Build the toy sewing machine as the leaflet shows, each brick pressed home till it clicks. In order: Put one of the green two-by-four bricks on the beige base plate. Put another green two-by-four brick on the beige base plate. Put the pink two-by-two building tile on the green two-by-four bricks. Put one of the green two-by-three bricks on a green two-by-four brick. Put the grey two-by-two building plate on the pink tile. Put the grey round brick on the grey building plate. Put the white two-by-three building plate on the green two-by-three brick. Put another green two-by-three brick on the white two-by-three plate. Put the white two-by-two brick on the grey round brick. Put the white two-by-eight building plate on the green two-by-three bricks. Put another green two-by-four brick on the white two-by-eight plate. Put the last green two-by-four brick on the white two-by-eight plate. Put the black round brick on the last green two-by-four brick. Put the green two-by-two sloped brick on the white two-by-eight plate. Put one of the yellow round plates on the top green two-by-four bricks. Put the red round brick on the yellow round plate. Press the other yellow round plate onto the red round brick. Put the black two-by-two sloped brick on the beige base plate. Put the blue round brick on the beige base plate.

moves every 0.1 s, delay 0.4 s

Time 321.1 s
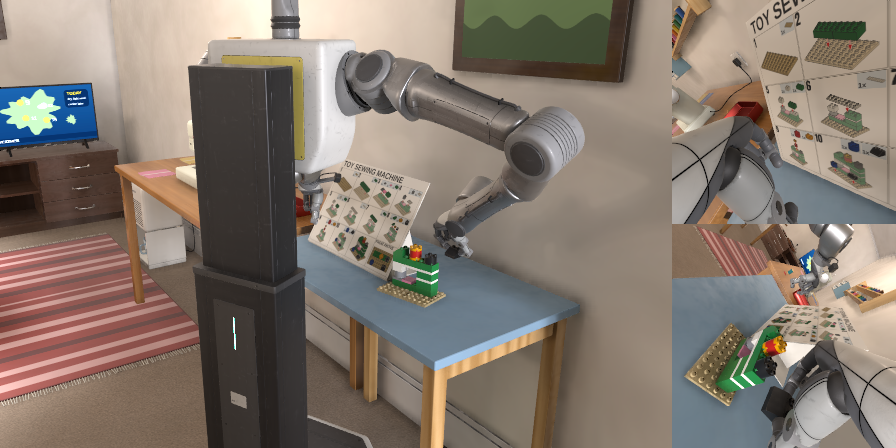C518 R578636609529590532439492579014t516529622i518570623m507548568r489546561e591548502 L488643698500600500499500400029t515481622i517419623m507453580r489456571e419572723

R483541515497496498500t502522493
R486541516497496499500t502522492
R488536513498496499500t502522492
R491529510t502522493
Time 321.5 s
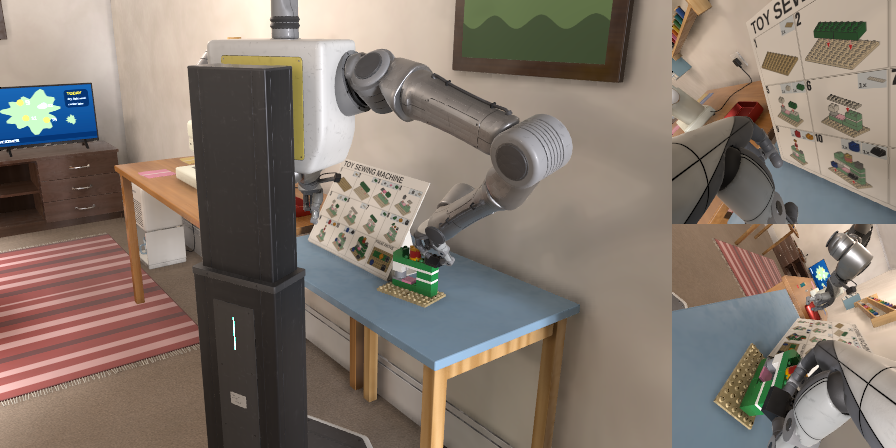C518 R566641603529590532434495575014t516529622i518570623m507548568r489547560e585553498 L488643698500600500499500400029t515481622i517419623m507453580r489456571e419572723

R494521505499499500500t502522493
R497515501t502522493
R499508499t502522492
Rt502522492
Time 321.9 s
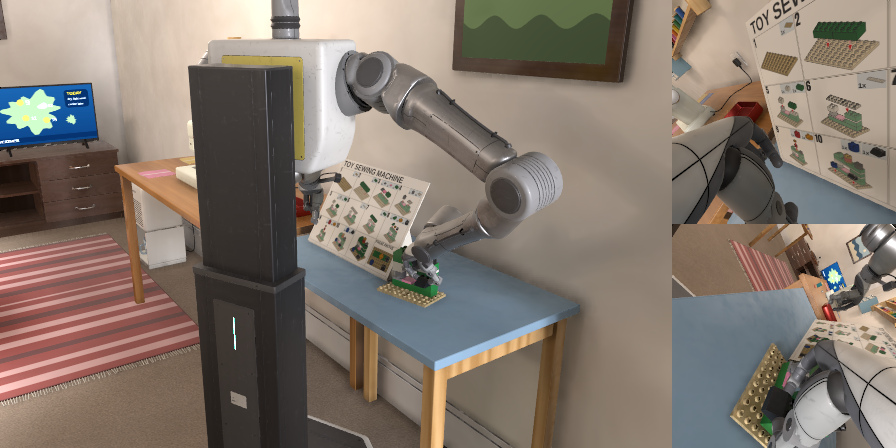C518 R560658609530590530430500571014t516529622i518570623m507548568r489547560e586569506 L488643698500600500499500400029t515481622i517419623m507453580r489456571e420572723

Rt502522493
Rt502522493
R499501500t502522493
R499504501t502522492
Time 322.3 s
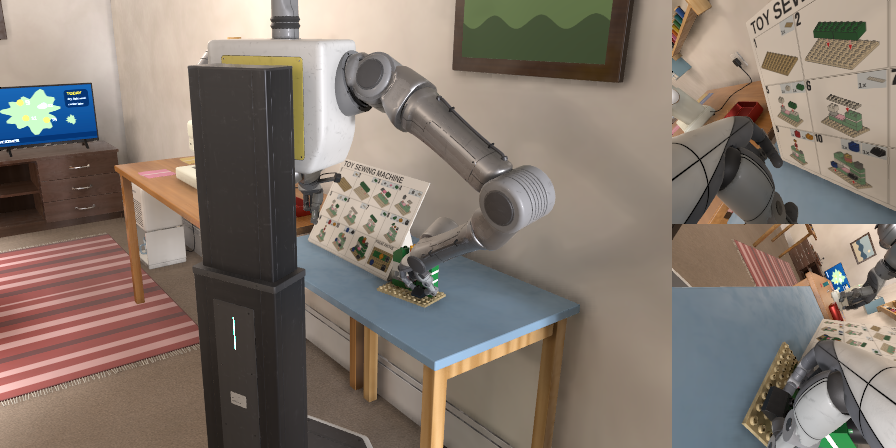C518 R559664611530591530429500571014t516529622i518570623m507548568r489547560e584575509 L488643698500600500499500400029t515481622i517419623m507453580r489456571e419572723

R498507501t502522492
R498506501t502522493
Rt502522493
R499502500t502522493
R499504499t502522492
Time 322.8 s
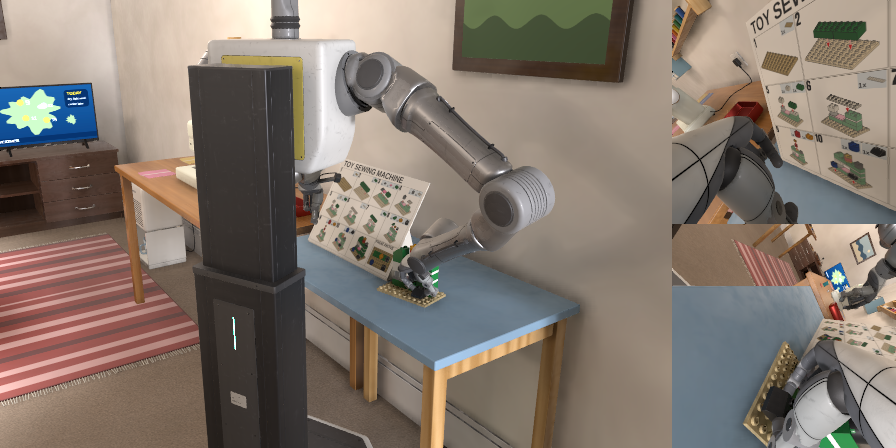C518 R559665611530591530429500571014t516529622i518570623m507548568r489547560e584575509 L488643698500600500499500400029t515481622i517419623m507453580r489456571e419572723

R499505499t502522492
R499506500t502522493
R499507499t502522493
R499508499t502523493
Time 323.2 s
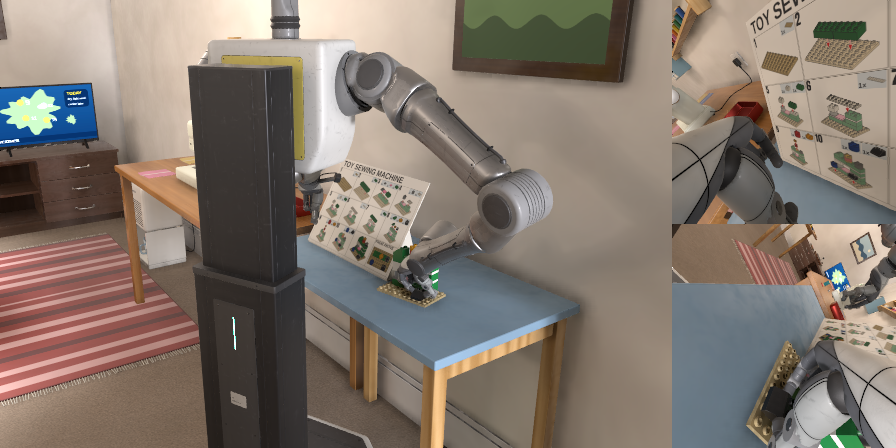C518 R558666611530591530429500571014t516529622i518570623m507548568r489547560e584576509 L488643698500600500499500400029t515481622i517419623m507453580r489456571e419572723

R499509499t502523493
R499510499t502523493i504479490
R500510499t502523493
Rt502523493
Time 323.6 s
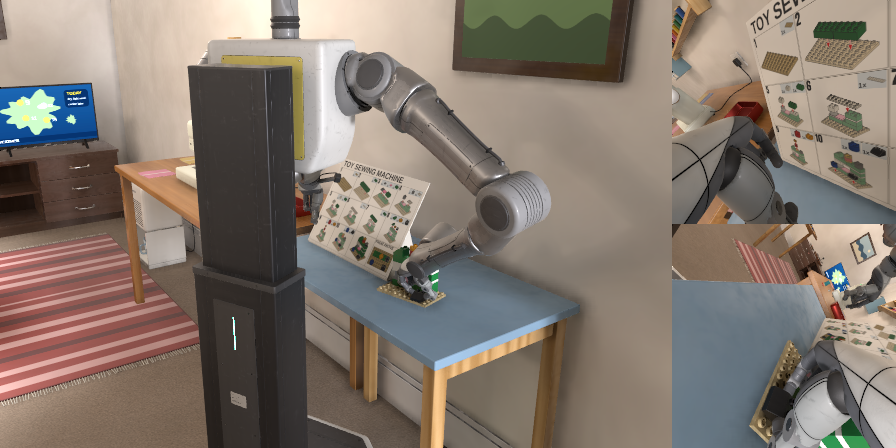C518 R558668611530591530429500570015t516528621i518570623m507548568r489547560e583577510 L488643698500600500499500400029t515481622i517419623m507453580r489456571e419572723

Rt502523494
Rt502524494
Rt501518496i502484494
R500506499t501506499i501494498
R500503499t500499500i500500501
R500501500500500500500i501501500
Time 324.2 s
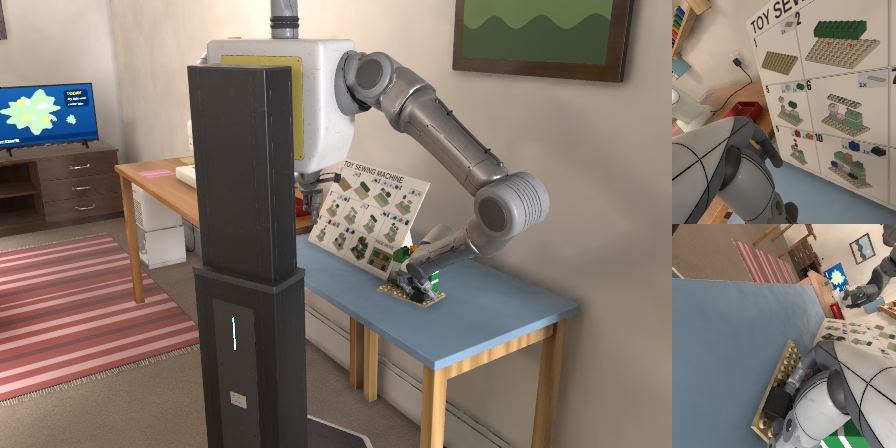C518 R558668611530591530429499571015t516527621i519569622m507548568r489547560e583578510 L488643698500600500499500400029t515481622i517419623m507453580r489456571e420572723

R500498500t500499500i500501500
R500491500i500501500
R500483499t500498500i500503500
R502475494t499494500i499509500m500499504r500499503
R506470486t499494501i498510501m500498507r500498506
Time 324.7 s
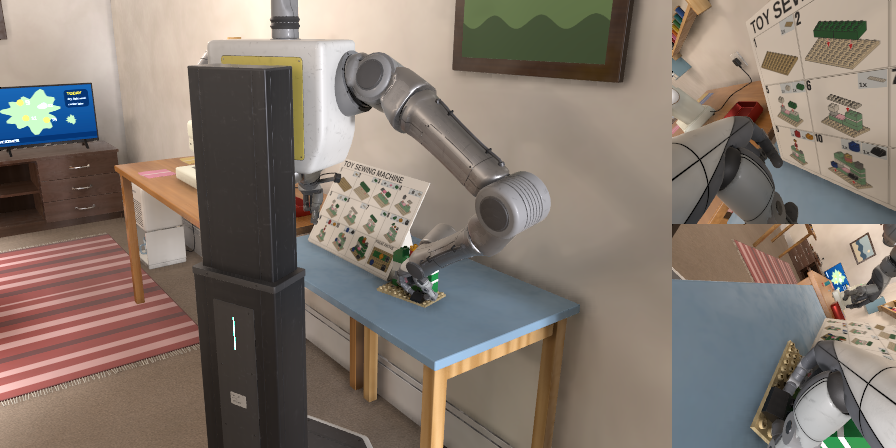C518 R558668611529591530429500571018t516525621i519570622m507548568r489547560e583578510 L488643698500600500499500400029t515481622i517419623m507453580r489456571e419572723

R514472472501500500500t499496501m500498508r500497507
R520478462t500499501m500500507r500498507
R523484459501500501500m500501505r500499505
R524486465m500501504
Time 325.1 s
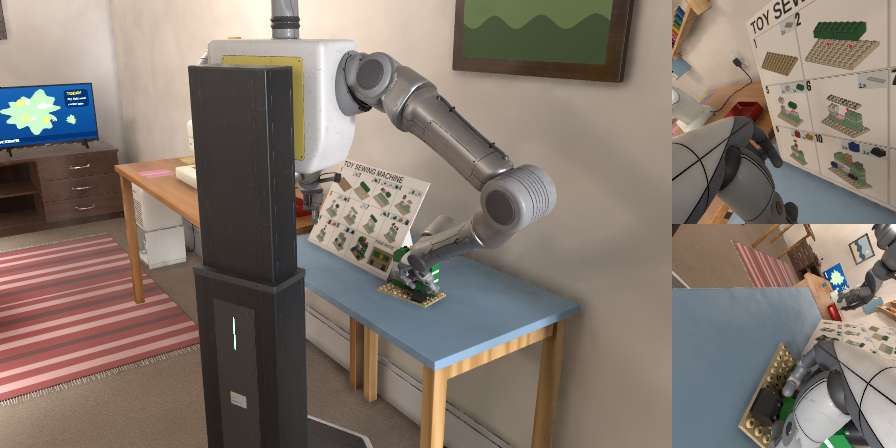C518 R559661611529591530429500570022t515523621i519574622m507548568r489546561e586573509 L488643698500600500499500400029t515481622i517419623m507453580r489456571e419572723

R524485480501500500500
R524484498r500500501
R526486519501500500500
R528490535
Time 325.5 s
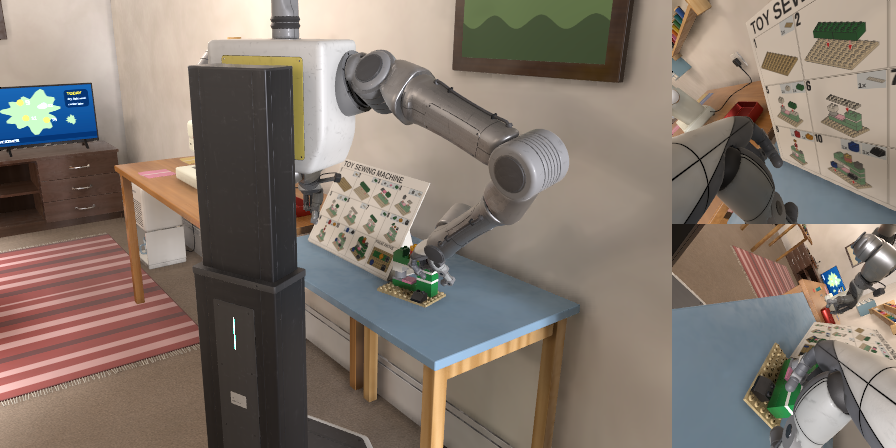C518 R566651598528591531429498570028t515520622i517581623m507547578r489543570e585555499 L488643698500600500499500400029t515481622i517419623m507453580r489456571e419572723

R530497544501500501500
R530502547
R530505548501499501500
R530505548502499501500
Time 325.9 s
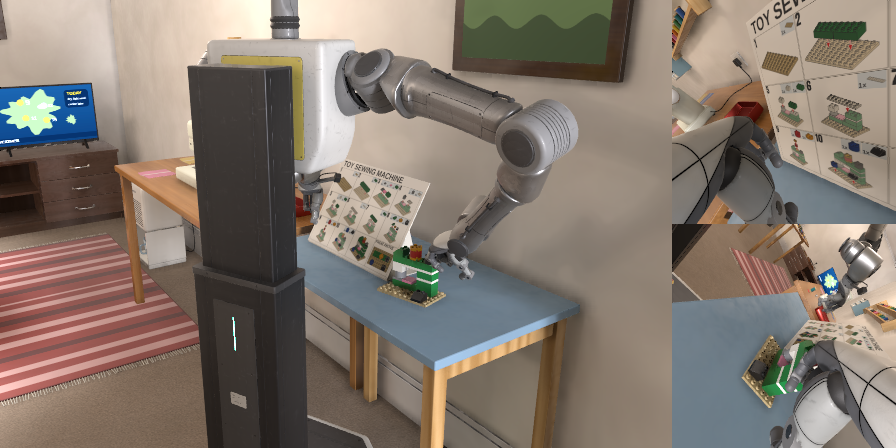C518 R576645596527591532429497570028t515520622i517581623m507547580r489543571e589544499 L488643698500600500499500400029t515481622i517419623m507453580r489456571e419572723

R530505548
R530506548
R531506549
R531506549501500500500
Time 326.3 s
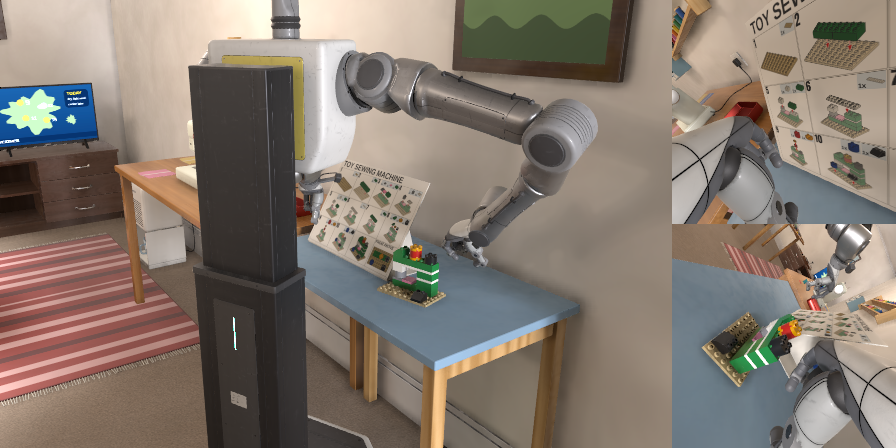C518 R589645615526591533429495570028t515520622i517581623m507547580r489543571e603547515 L488643698500600500499500400029t515481622i517419623m507453580r489456571e420572723

R530505549
R527506549
R519506551
R508506552
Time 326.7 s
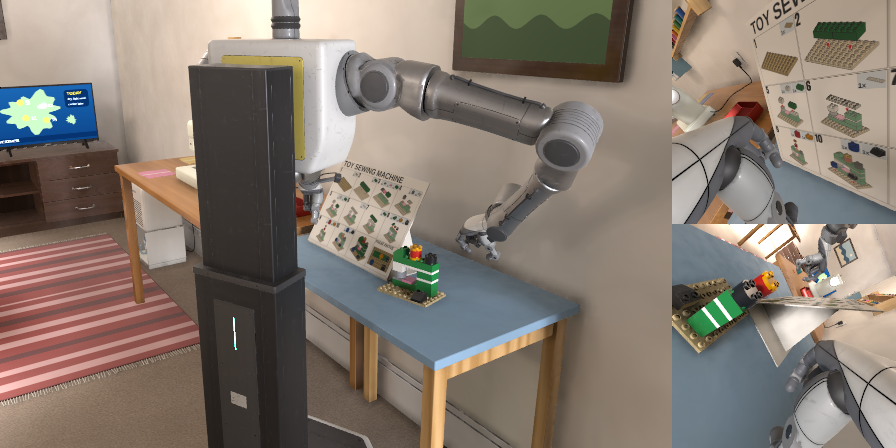C518 R602647634525590535428493569028t515520622i517581623m507547580r489543571e614551533 L488643698500600500499500400029t515481622i517419623m507453580r489456571e419572723

R492506551
R479506549499500499500
R469506548
R465505547499501499500
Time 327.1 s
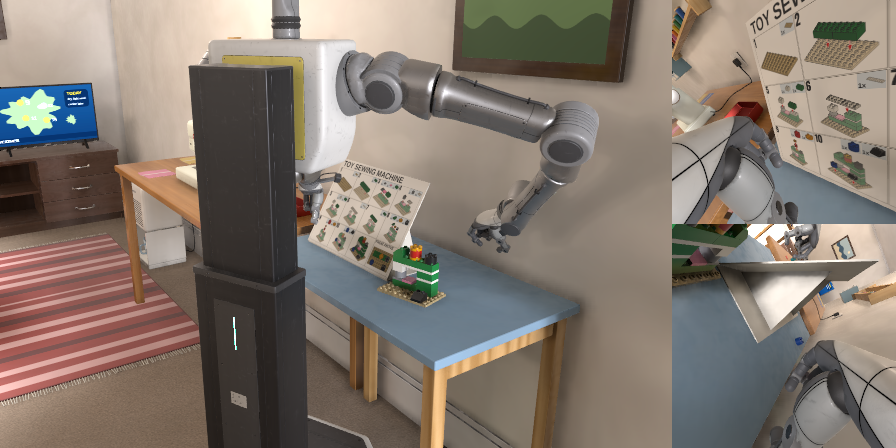C518 R613650655525590535428493569028t515520622i517581623m507547580r489543571e621553554 L488643698500600500499500400029t515481622i517419623m507453580r489456571e419572723

R463506546
R463506546499501499500
R464505547495505503500
R464505548492510506500
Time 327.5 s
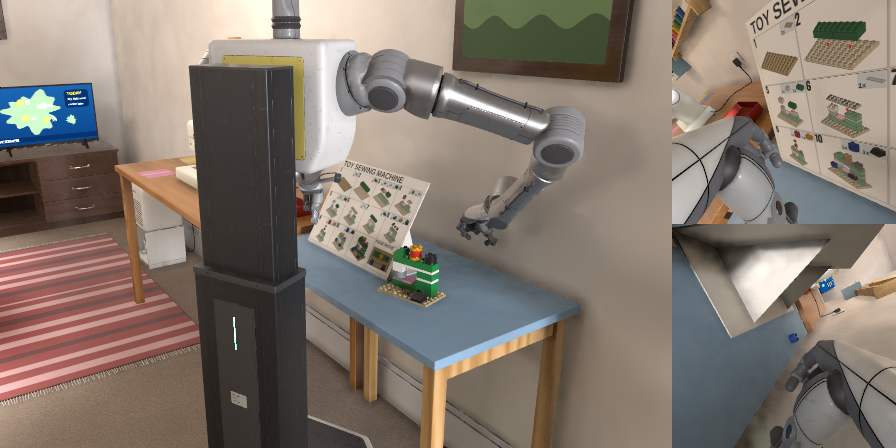C518 R607653676525590534428494569028t515520622i517581623m507547580r489543571e622558573 L488643698500600500499500400029t515481622i517419623m507453580r489456571e419572723

R465505549490513509500
R465506547490514510500
R466504547491514510500e477492563
R465504546491514510500e473493558
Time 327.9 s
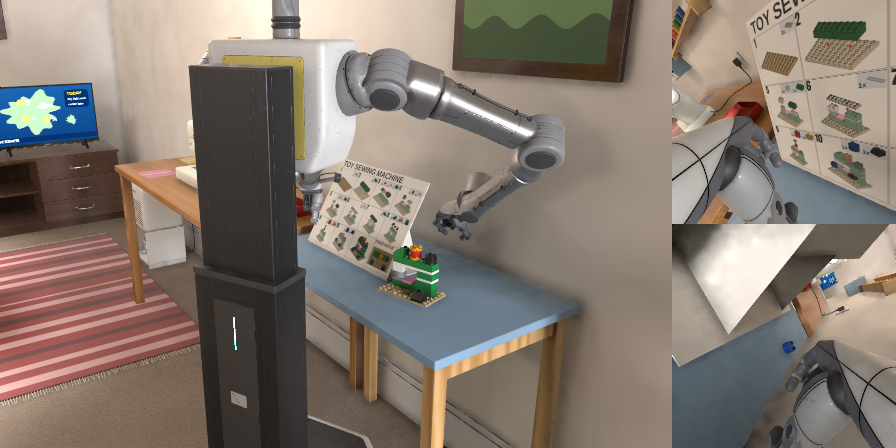C518 R593655695525592530431495572028t515520622i517581623m507547580r489543571e619564592 L488643698500600500499500400029t515481622i517419623m507453580r489456571e419572723

R468501544493513510500e471495552
R470500538494512509500
R475499531496510508500
R479500523497508506500
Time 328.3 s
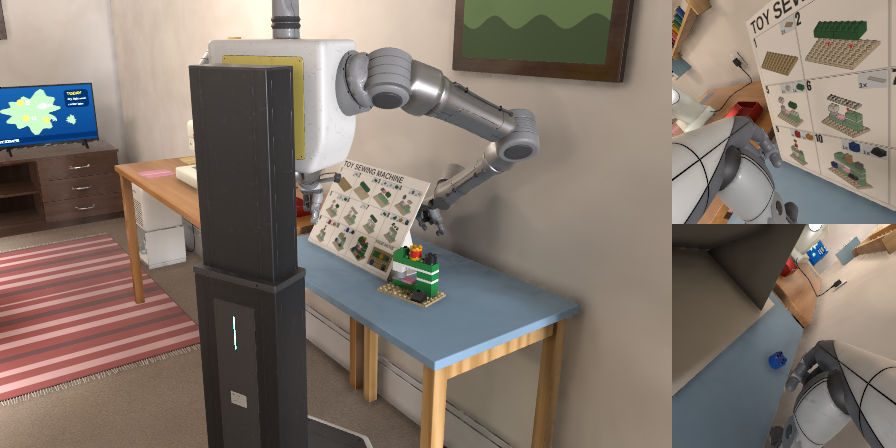C518 R580657712518597515444497583028t515520622i517581623m507547580r489543571e611564617 L488643698500600500499500400029t515481622i517419623m507453580r489456571e419572723

R488504513499505504500
R495507506500503502500
hold
R500503499
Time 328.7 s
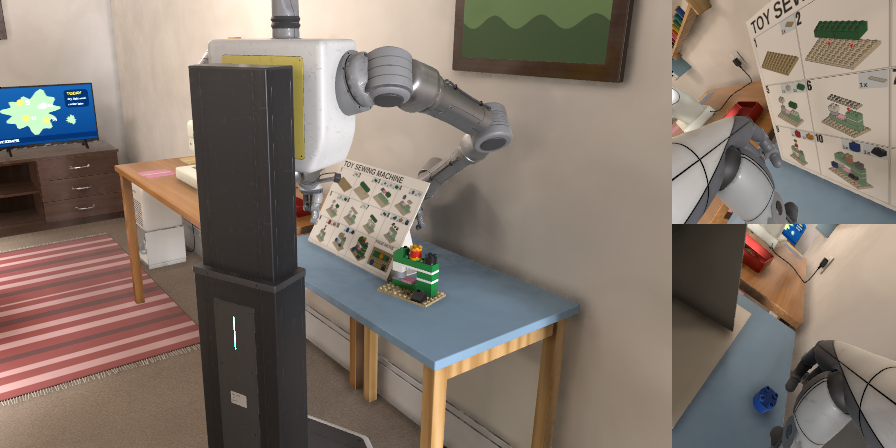C518 R566658730504600502461500592028t515520622i517581623m507547580r489543571e600563636 L488643698500600500499500400029t515481622i517419623m507453580r489456571e419572723

hold
hold
R500507498t500501500i500499500
R500513497500499500500t501505500i501495500
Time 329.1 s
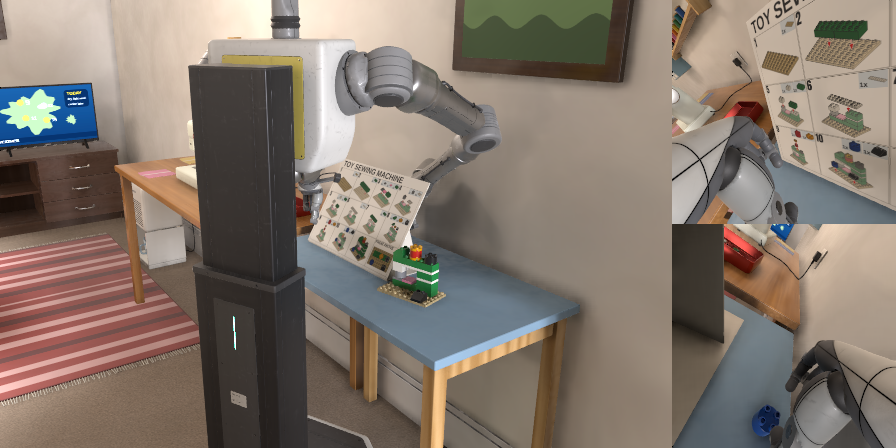C518 R562660734500600500466500594028t515520622i517581623m507547580r489543571e596564639 L488643698500600500499500400029t515481622i517419623m507453580r489456571e419572723

R500518496
R500517497i501495500
R500514498t501504500i500496500
R499509499t501504500i500496500
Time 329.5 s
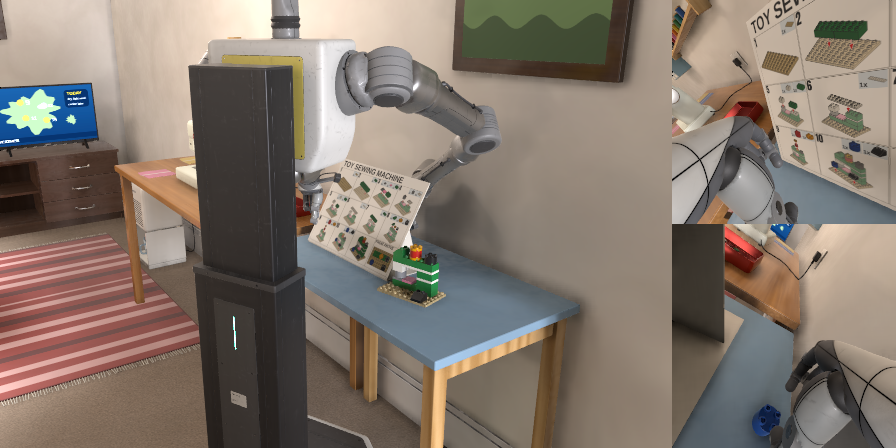C518 R562661734500600500466500594028t515520622i517581623m507547580r489543571e595565639 L488643698500600500499500400029t515481622i517419623m507453580r489456571e419572723

Rt501504500i500496500
R500503498t501505500i501496500
Rt500503499i500497499
Rt501512497i502489496m500500497r500500497
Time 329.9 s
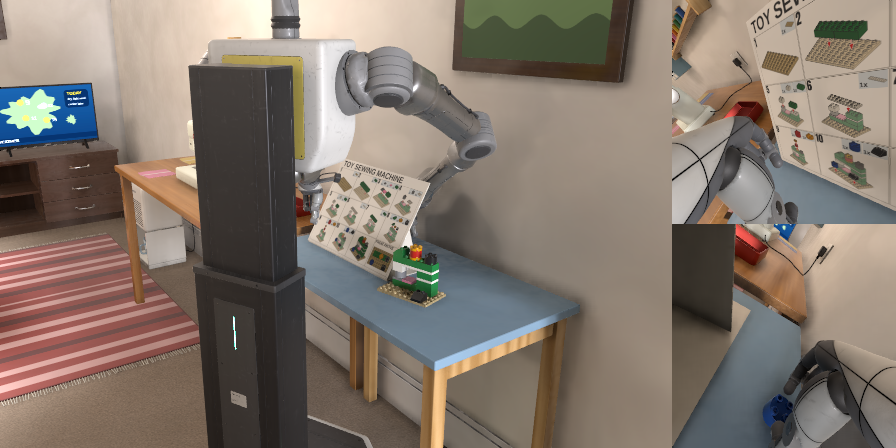C518 R562667733500600500465500594020t515525622i518575623m507547580r489543571e593569640 L488643698500600500499500400029t515481622i517419623m507453580r489456571e419572723

Rt501520493i503481491
Rt502522493i504479490m500500496r500500497
R499499499t502523492i504478490m500500497r500500497
R499491499t502522493m500500497r500500497
R499481499500498500500t502522493m500500497r500500497
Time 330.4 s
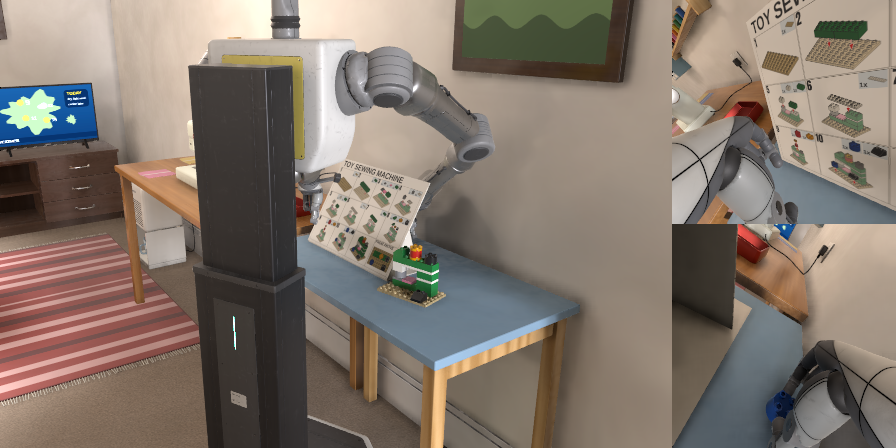C518 R563669733500600500465500594015t516529622i518572623m507547580r489543571e592570640 L488643698500600500499500400029t515481622i517419623m507453580r489456571e419572723

R498470497501492500500t502522493m500500497r500500497
R497461495501486500500t502522493m500500497r500501497
R495454492502482500500t502522493m500500497r500501497e513432519
R493450490503481500500t502522493m500500497e507421521
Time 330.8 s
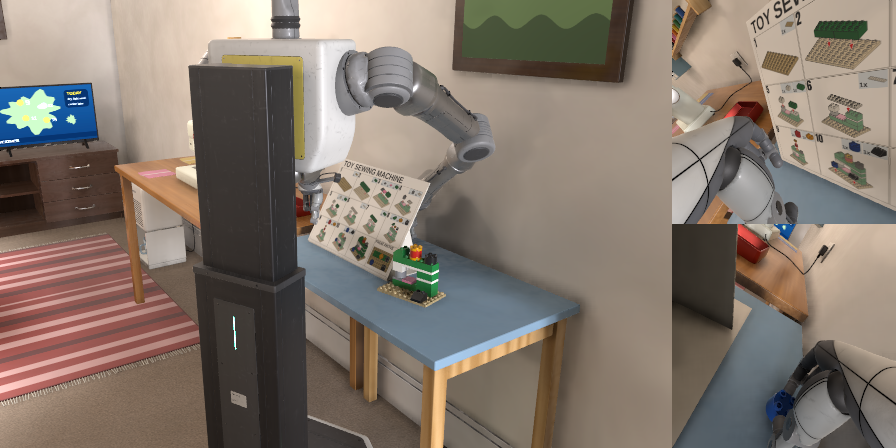C518 R562668733500600500465500594013t516530621i518571623m507547575r489543567e593570639 L488643698500600500499500400029t515481622i517419623m507453580r489456571e419572723

R491449487503480500500t502522492m500500497r500501498e499417521
R490448485503480499500t502522492m500501498e491414523
R489448483504480499500t502522492m500501498r500501499e483415520
R488448481504480498500t501522493r499502499
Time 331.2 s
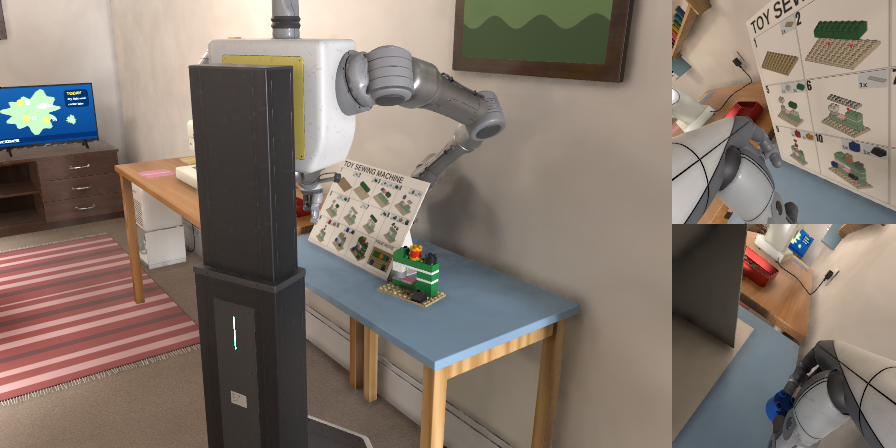C518 R561653732501600502450498587013t516530622i518571623m507547571r489544563e599553642 L488643698500600500499500400029t515481622i517419623m507453580r489456571e419572723

R488449481504480498500t501522493
R487449480504480498500t501522493
R487450479503480497500t501522493
R487451477503480497500t501522493
